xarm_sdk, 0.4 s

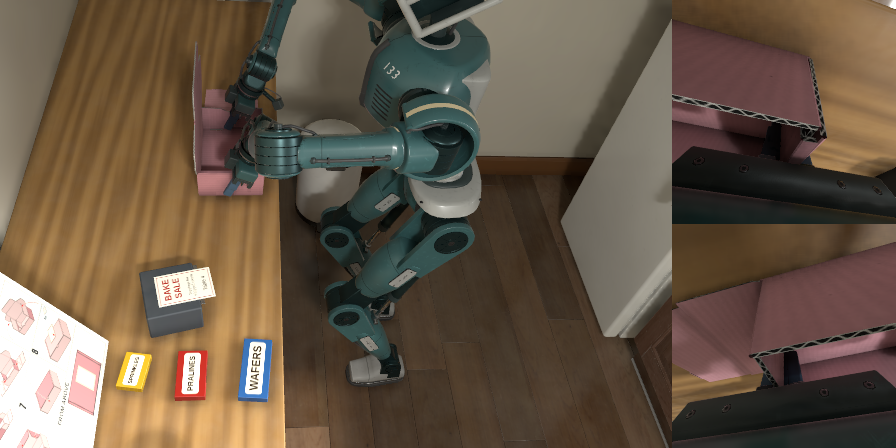R 468 -199 19, 41 0 -91, -1 100 0, 3. L 460 39 22, 42 1 -91, -3 100 -1, 10. Base. Camera 391 1154 1227, -12 -64 -76, -99 7 10
right.set_servo_cartesian([467.6, -199.0, 18.9, -179.9, 24.4, -179.3])
right.set_gripper_position(22)
left.set_servo_cartesian([460.3, 39.3, 21.9, -179.6, 24.6, -178.2])
left.set_gripper_position(75)
base.move(0.0, 0.0, 0.0)

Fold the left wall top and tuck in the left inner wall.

right.set_servo_cartesian([467.0, -197.9, 17.9, -179.5, 24.4, -179.6])
right.set_gripper_position(2)
left.set_servo_cartesian([459.5, 43.8, 18.8, -179.6, 25.3, -178.3])
left.set_gripper_position(0)
base.move(-0.1, -0.1, 0.0)
